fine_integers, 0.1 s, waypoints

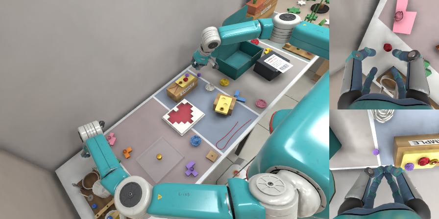R 609 -107 100, 33 0 -94, 70 66 25, 3, tips 0 -7 124, 8 0 124, 0 9 123, -9 0 124. L 615 533 60, 28 20 -94, -10 -97 -24, 52, tips 0 33 123, 33 0 123, 0 -33 123, -32 0 123. Base. Camera 110 453 822, 48 -30 -82, -67 -74 -12
60944,-10665,10018,11572,25775,2033,304,0,-720,12407,790,0,12421,0,924,12336,-905,0,12376,61474,53337,5960,-28816,1991,-3968,5173,0,3260,12287,3287,0,12348,0,-3253,12324,-3240,0,12321,0,0,0

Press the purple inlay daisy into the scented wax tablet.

60986,-11513,9218,11791,25610,1777,3119,0,-2223,12302,2210,0,12298,0,2247,12314,-2234,0,12338,61416,53260,6038,-28866,2079,-4090,5121,0,3178,12283,3253,0,12341,0,-3179,12314,-3210,0,12341,0,0,0
